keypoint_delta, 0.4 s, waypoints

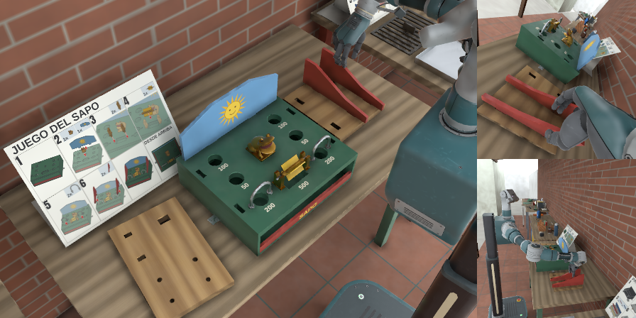R 332 1023 1257, 0 100 0, -74 0 -67, 40, tips 15 19 124, 23 74 125, 6 74 126, -10 40 66, -22 39 59. Base. Camera 1152, -1 77 64, 100 1 0

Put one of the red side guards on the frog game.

R500509500494500495505500505t500505500i500495500m500495500r500500500l501500499 B500500500
